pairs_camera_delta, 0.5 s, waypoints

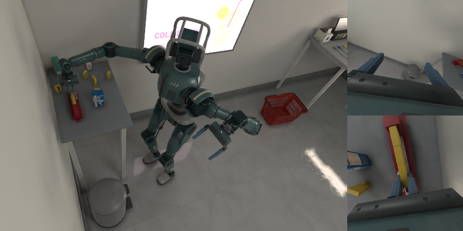R -672 -146 1559, -5 80 60, -90 23 -37, 14. L 132 143 1064, -78 62 4, -55 -72 42, 110. Base. Camera 1298, 17 -61 -77

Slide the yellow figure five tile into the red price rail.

R: rotation rx=-0.1 ry=+0.0 rz=+0.0 grip=+15 | L: position x=+0 y=+0 z=+0 | base forward=+0 left=+0 turn_left=+0.0
